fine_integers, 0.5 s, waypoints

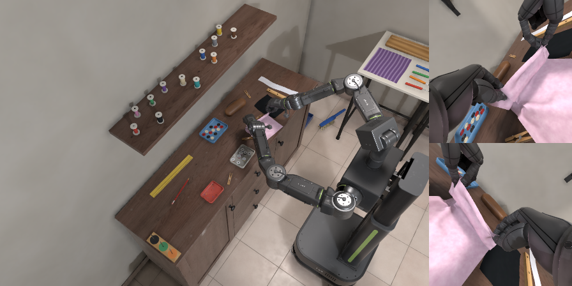R 663 -188 302, 27 2 -96, 96 10 27, 0, tips 14 37 102, 20 47 105, 5 45 103, -8 36 47, -18 35 42. L 705 -51 301, 22 -17 -96, -75 60 -27, 0, tips 11 -37 105, 22 -39 104, 5 -42 107, -8 -36 47, -18 -35 43. Base. Camera 69 959 1903, 38 -41 -83, -80 -60 -7
66338,-18802,30170,19752,21809,2963,0,1365,3662,10225,1960,4727,10456,456,4470,10289,-813,3622,4689,-1839,3533,4246,70492,-5083,30131,-13017,26985,-3756,0,1117,-3664,10495,2152,-3859,10441,507,-4191,10651,-806,-3577,4695,-1824,-3482,4285,0,0,0

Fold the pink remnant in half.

62222,-17628,27370,20413,22543,1528,0,1383,4352,9985,1848,4143,10241,452,4246,10181,-824,3558,4748,-1787,3464,4305,66257,-3749,27331,-13383,27631,-1982,0,1500,-5999,9447,1597,-2923,10031,403,-2981,9975,-814,-3551,4710,-1790,-3449,4334,25,-25,-3
